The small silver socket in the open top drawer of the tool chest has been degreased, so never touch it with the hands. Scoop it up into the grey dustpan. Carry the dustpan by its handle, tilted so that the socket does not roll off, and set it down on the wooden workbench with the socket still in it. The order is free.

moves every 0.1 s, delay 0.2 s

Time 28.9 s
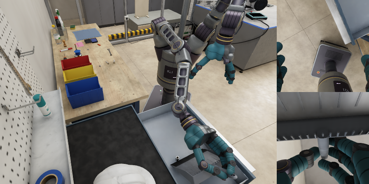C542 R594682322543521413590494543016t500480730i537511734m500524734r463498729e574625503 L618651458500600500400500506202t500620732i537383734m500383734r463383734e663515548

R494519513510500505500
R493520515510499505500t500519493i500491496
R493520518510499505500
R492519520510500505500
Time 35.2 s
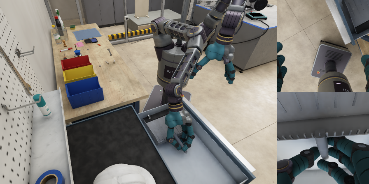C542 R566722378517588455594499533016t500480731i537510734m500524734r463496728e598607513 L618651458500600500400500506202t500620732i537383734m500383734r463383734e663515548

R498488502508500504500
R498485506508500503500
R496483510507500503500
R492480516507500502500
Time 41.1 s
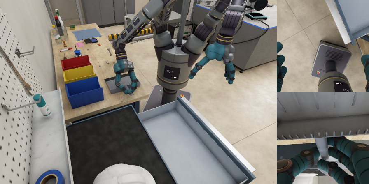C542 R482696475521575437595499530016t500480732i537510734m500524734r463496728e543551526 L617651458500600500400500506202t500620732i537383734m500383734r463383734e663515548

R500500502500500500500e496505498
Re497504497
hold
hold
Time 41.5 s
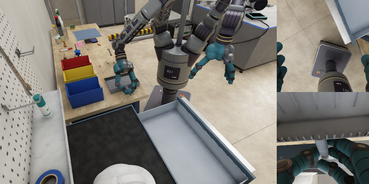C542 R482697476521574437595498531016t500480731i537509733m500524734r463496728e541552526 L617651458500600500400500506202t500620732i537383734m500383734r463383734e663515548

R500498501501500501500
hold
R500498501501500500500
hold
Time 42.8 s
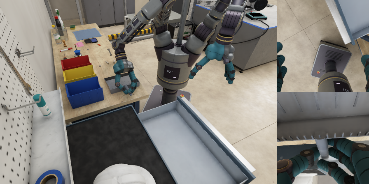C542 R482697476521575437595499531017t500480731i537510734m500525734r463496728e541552526 L617651458500600500400500506202t500620732i537383734m500383734r463383734e663515548

Rt500498500i500503500m500502500r500503500
Rt500497500i500504500m500503500r500505501
Rt500490500i500514500m500509500r500516503
Rt500485500i500520501m500514500r500530505
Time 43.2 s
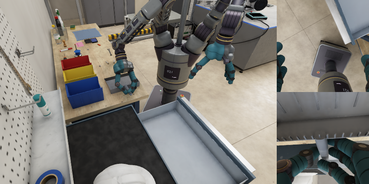C542 R482697476521575437595499531022t500478732i537512734m500527734r463497728e542552526 L617651458500600500400500506202t500620732i537383734m500383734r463383734e663515548

Rt500482500i500522501m500517500r500544505
Rt500485500i500518501m500514500r500539504
Rt500491500i500511500m500507500r500536502
Rt500496500m500501500r500509501
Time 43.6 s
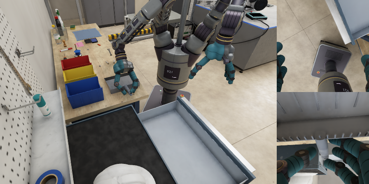C542 R482697476521575437595499530052t500463732i537533735m500542735r463530733e542552526 L617651458500600500400500506202t500620732i537383734m500383734r463383734e663515548

Rm500498500r500496501
Rm500496500r500489501
Rm500495500
hold
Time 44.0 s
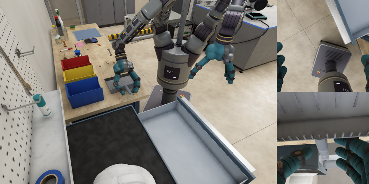C542 R482697476521575437595499530061t500457732i537541734m500546735r463546734e542552526 L617651458500600500400500506202t500620732i537383734m500383734r463383734e663515548

R500496502m500497500
R500493503498500499500
R499486505
R497479508
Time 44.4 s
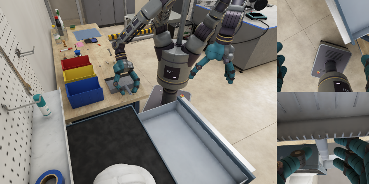C542 R482696476521575437595499530057t500457732i537541734m500541734r463541735e541551527 L617651458500600500400500506202t500620732i537383734m500383734r463383734e663515548

R498471508502500501500e512484513
R499464505505500502500e524482516
R502455499509500503500e531472528
R503447494514500504500e540471533
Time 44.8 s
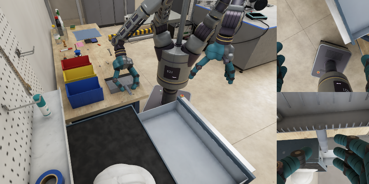C542 R481686479521575437595499530056t500457732i537541734m500541734r463541735e546543533 L617651458500600500400500506202t500620732i537383734m500383734r463383734e663515548

R503442492517500506500e550485522
R503442491518500507500e553501507
R504452491514500506500e540509498
R502467493510500504500
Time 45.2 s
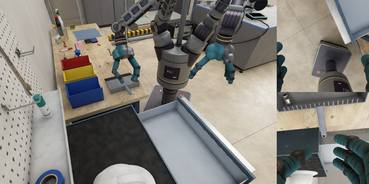C542 R482664477516588455595499530056t500457732i537541734m500541734r463541735e566535544 L617651458500600500400500506202t500620732i537383734m500383734r463383734e663515547

R500483497505500502500
R499493500
hold
hold
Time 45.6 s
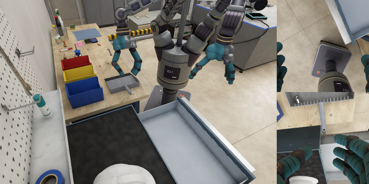C542 R483653475510594467596500529056t500457732i537541734m500541734r463541735e574538543 L618651458500600500400500506202t500620732i537383734m500383734r463383734e663515548

hold
hold
hold
hold
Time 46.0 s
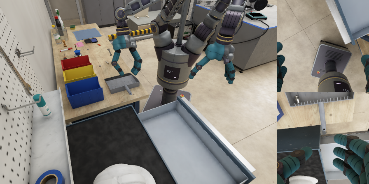C542 R483653475511594466596500530056t500457732i537541734m500541734r463541735e573538543 L618651458500600500400500506202t500620732i537383734m500383734r463383734e663515548

hold
hold
hold
hold
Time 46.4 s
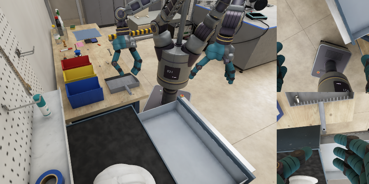C542 R483653475511594466596500530056t500457732i537541734m500541734r463541735e573538543 L618651458500600500400500506202t500620732i537383734m500383734r463383734e663515548

hold
hold
hold
hold
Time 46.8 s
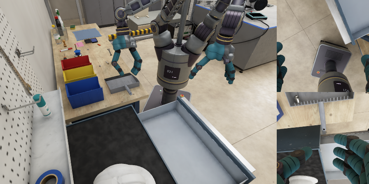C542 R483653475511594466596500530056t500457732i537541734m500541734r463541735e573538543 L618651458500600500400500506202t500620732i537383734m500383734r463383734e663515548

done
